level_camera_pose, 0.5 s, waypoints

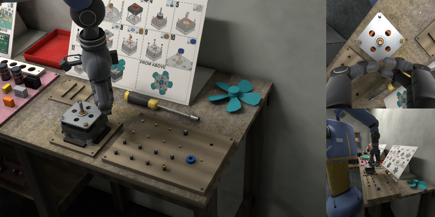R -199 705 922, 0 100 -1, -21 1 98, 8, tips 0 -16 159, 15 16 161, -15 12 159. Camera 766, -5 62 79, 100 7 0
R450676481500600499479501598008t500500500i500500500m500500500

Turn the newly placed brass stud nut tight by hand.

R450676482500600499409500542000t500505500i500495499m500497502
